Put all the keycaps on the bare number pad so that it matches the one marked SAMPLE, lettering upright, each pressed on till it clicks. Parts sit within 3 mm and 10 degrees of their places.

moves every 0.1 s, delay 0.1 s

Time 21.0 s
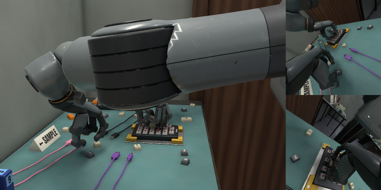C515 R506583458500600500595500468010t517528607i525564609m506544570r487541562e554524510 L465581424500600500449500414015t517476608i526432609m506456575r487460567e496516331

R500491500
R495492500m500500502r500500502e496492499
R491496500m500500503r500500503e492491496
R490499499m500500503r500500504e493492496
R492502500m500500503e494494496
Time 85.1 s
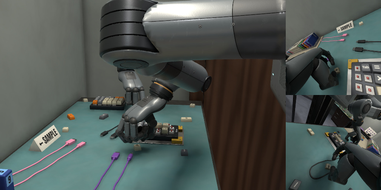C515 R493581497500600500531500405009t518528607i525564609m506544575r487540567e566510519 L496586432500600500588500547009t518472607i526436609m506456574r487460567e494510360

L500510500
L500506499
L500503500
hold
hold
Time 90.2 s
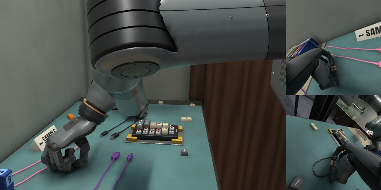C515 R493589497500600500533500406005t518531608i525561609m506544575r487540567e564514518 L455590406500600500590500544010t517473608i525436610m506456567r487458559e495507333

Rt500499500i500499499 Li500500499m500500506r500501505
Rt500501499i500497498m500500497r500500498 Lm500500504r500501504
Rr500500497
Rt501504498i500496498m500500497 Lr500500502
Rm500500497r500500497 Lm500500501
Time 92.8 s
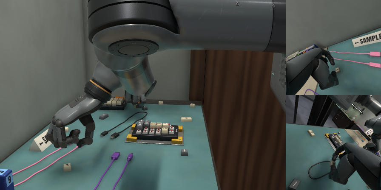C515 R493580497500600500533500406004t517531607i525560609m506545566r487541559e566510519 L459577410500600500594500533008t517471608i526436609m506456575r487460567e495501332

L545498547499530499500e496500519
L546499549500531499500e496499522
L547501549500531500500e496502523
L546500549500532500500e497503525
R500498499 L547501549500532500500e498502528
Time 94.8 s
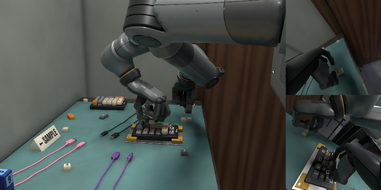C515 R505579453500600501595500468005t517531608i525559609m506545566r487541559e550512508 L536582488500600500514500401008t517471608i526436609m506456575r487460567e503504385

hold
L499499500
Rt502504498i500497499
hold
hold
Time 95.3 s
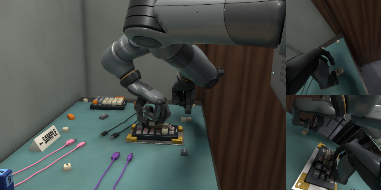C515 R506580453500600500595500468005t517531607i525559609m506545566r487541559e550512508 L536582488500600500514500401008t517471608i526436609m506456575r487460567e503504385

R501501500500498500500 L500507500
R501503500500497500500 L500514500
R501505500 L501517499
R500505500 L501515500
R500504500 L500511500
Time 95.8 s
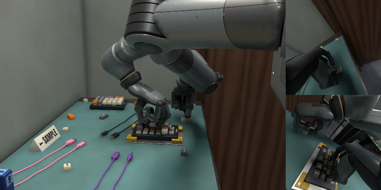C515 R506581454500600500596500471004t518531607i525559609m506545566r487541559e549513508 L536587488500600500514500401008t517471608i526436609m506456575r487460567e503507385

R500502500 L500506500
hold
L500501500
Rt500503499i500498499 Lt500498500i500502500
Rt500501500i500499500 Lt500496500i500505500
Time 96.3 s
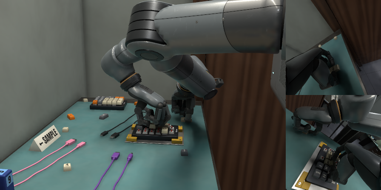C515 R506582454500600500596500471004t518531607i525559609m506545566r487541559e549514508 L536590488500600500514500401008t517471608i526436609m506456575r487460567e504510385

Rt500499500i500501500 Lt500496500
Rt500498500 Li500505500
Rt500498500i500502500 Lt500502499i500500499
Rt500497500i500503500 Lt501499498i500502498m500500498r500500498
Lm500500497r500500497
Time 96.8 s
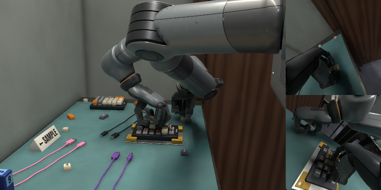C515 R506582454500600500596500471007t517529607i525560609m506545566r487541559e549513508 L536590488500600500514500401004t517469608i525440609m506456575r487460567e504510385

Rt500499500i500503500m500499504r500499503 Lt501497499i500503499
Rt500501500m500500505r500499505 Lt500498500m500500497r500500497
Rm500499507r500499506 Lm500500497r500500497
Rm500500505r500500505 L500499500t500497499m500500497
Ri500500499 L500496500i500503499m500500497r500500497
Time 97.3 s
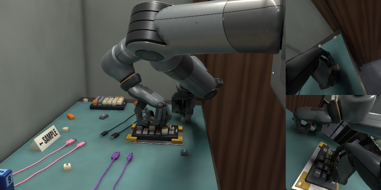C515 R506582454500600500596500471009t517528607i525564610m506544571r487540563e549513508 L536590488500600500514500401004t517469607i525440608m506456571r487460562e504510385

L500491500m500500497r500499498
Rm500500501 L501485499
L501481499
L500481500e499484499
L500484500
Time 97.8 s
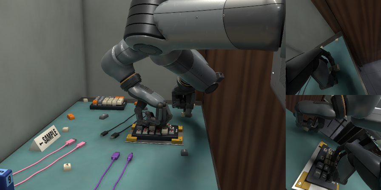C515 R506582454500600500596500471009t517529607i526564609m506544575r487540566e549513508 L536584488500600500514500401004t517469607i525440609m506456567r487459560e503507385

R500500500 L500490500
hold
hold
hold
R500497500
R500494500
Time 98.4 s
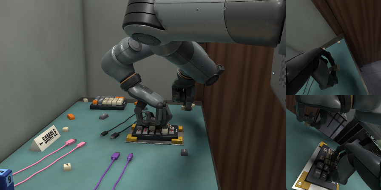C515 R506582454500600500596500471009t517529607i526564609m506544575r487540566e549514508 L536580488500600500514500401004t517469607i525440609m506456567r487459560e503503384

R495494499
R491497498
R490500498
R492502499
R496503500
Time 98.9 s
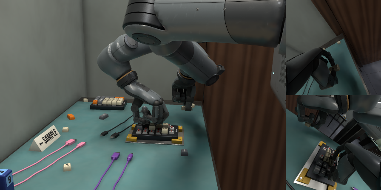C515 R503580453500600500596500471009t517529607i526564609m506544575r487540566e548513506 L536580488500600500514500401004t517469607i525440609m506456567r487459560e503503384

R499505500 L500499500
R500504500 L500492498500502500500
L498485496500505500500
R500497500i500500501 L496488491500511500500
R500491501 L494495487500516500500
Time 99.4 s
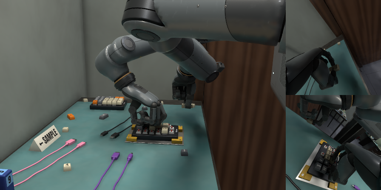C515 R502581453500600500596500471009t517529607i526564608m506544575r487540566e547514506 L536577487500600500510500401004t517469607i525440609m506456567r487459560e502500383

R500485506501502500500 L494499483499520500500
R500485514501506500500e508488509 L493500482499523500500e499475490
R499490528500513500500e516490515 L493500481499524500500
R498497542500518500500e524494520 L492500482500523500500
R498500553500523500500e529494522 L492500482500523500500
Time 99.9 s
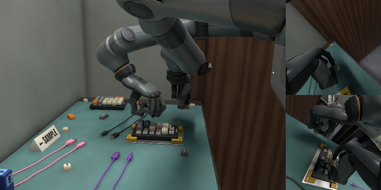C515 R501576459500600500592500461009t517529607i525564609m506544575r487540566e551510509 L532576478500600500473500404004t517469607i525441609m506456567r487459560e501489377

R497500560500526500500e531493521 L492500481499524500500
R497500561500527500500e528493517 L493501480498524500500
R497500561500528500500e526494514 L493500480499524499500
R497500562500528500500e522496512 L493501480499525499500
R497501562500527500500e517497508 L492500480499525500500
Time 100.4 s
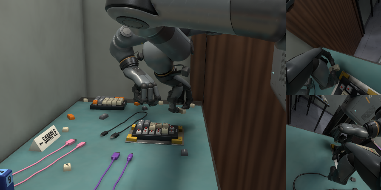C515 R501576490500600500564500423009t517529607i525564609m506544575r487540566e566507519 L528575468500600501435500424004t517469607i525441609m506456567r487459560e497497369

R498503556500524500500 L493500481499524500500
R498507547500521500500 L492501480498524500500
R498510533501515500500 L492501480498524500500
R499513520501509500500 L493500481499524500500
R500510509 L493500482499522500500
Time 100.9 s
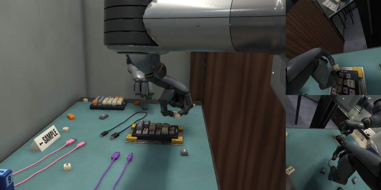C515 R500578517500600499528499404009t517529607i525564609m506544575r487540566e572508521 L524576458500600501409500459004t517469607i525441609m506456567r487459560e495506365

R500506503 L494502484499519500500
R500503500 L496507489499513500500e501503504
L498512494499508500500
L499511497
L500507499499501500500t501497500i500504498m500500499r500499499
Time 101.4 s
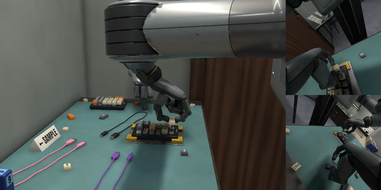C515 R500581520500600500525500403009t517529607i525564609m506544575r487540566e571509521 L521578452500600501401500488004t517469607i525441609m506456567r487459560e496509366

hold
hold
hold
R500507499 L500501500500501500500
R500514499 L500502500500502500500
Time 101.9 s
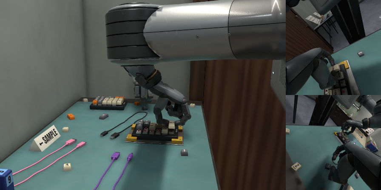C515 R500581520500600500525500403009t517529607i525564609m506544575r487540566e571509521 L521580451500600500401500489004t517469608i525441609m506456566r487458559e496511367

R500517500 L500503500
R500514501 L500503499
R501510500
R501506499 L500501500
hold
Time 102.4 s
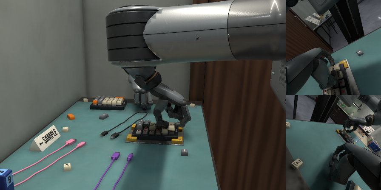C515 R500589520500600500525500403009t517529607i525564609m506544575r487540566e570513521 L521581451500600500400500491004t517469608i525441609m506456566r487458559e496511367

R500501500
Rt500502500i500497500 Lt500498500i500503499
Rt500504500i500495500 Lt500499500i500501500
Ri500495500 Lt500501500i500499500
Ri500495500 Lt500502500
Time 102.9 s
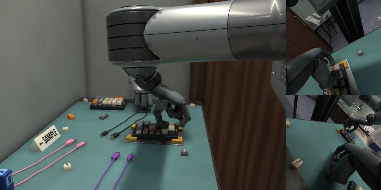C515 R500590520500600500525500403006t517530607i525562609m506544575r487540566e570513521 L521581451500600500400500491004t518469608i525441609m506456566r487458559e496511367

Rt500499500i500499499 Lt500503500i500498500
Rt501501499i500497498m500500497r500500498 Lt500503500i500497500
Rr500500497 Li500498500
Rt501504498i500496498m500500497 Lt500502500
Rt500504499m500500497r500500497
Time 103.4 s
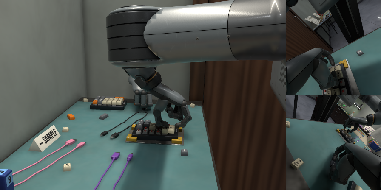C515 R500589520500600500525500403005t518531607i525559609m506544573r487541565e570513521 L521581451500600500400500491008t517472607i525437609m506456566r487458559e496511367

Rm500500497r500500497
R500499500m500500497
R500496500m500500497r500500497
R500491500
R500485500
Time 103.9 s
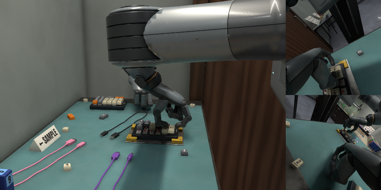C515 R500589520500600500525500403004t517531607i525559609m506544568r487541561e570513521 L521581451500600500400500491009t517473607i525437609m506456566r487458559e496511367

R500481499m500500498r500501499e503489502
R500481499e501488501
R500484500
R500491500 Lt500499501i500499500m500500502r500501502
Lt500499500m500500505r500501504
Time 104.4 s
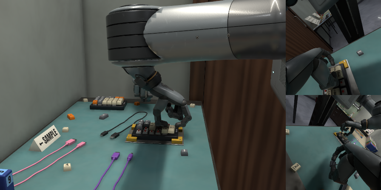C515 R500580520500600500525500403004t517531607i525559609m506544566r487541559e572508521 L521581451500600500400500491010t517473607i525437609m506456566r487458559e496511367

Lt500498500m500500506r500501505
Li500499500r500501504
Lm500500502
L501498499
L500497500
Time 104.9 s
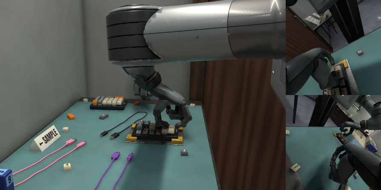C515 R500579520500600500525500403004t517531607i525559609m506544566r487542559e572508521 L521581451500600500400500491009t518471608i526436609m506456572r487459564e496511367

L495496501m500500501r500500501
L492497502m500500502r500500502
L491499502m500500502
R500498499 L493502501m500500502
R501492494500497500500 L496504501
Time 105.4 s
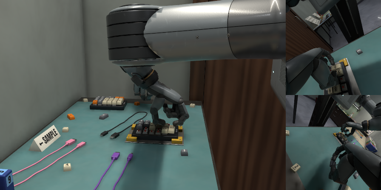C515 R500579520500600500525500403004t517531607i525559609m506544566r487542559e572508521 L518580452500600500400500491008t518471608i526436609m506456574r487460566e496511368

R501486486500494500500 L499505500
R501489472500488500500 L500504500
R501496459500482500500 L500502499
R501500447500477499500 L500496499
R502500441500475499500e483501493 L500490498
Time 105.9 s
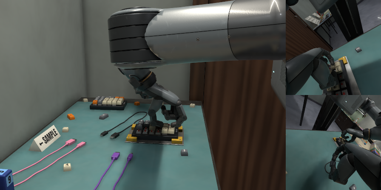C515 R500575508499600500541500409004t517531607i525559609m506544566r487542559e571507521 L518582452500600500400500491008t518471608i525437608m506456575r487460566e496512368

R502500438500474500500e480502491 L502485494
R503499438499473500500e477503489 L506485486e496489486
R503499439499473500500e473505484 L511490472e493487471
R502500440500474500500e470506481 L515497460500499500500e494489460
R502500445500477500500e472507480 L517504454
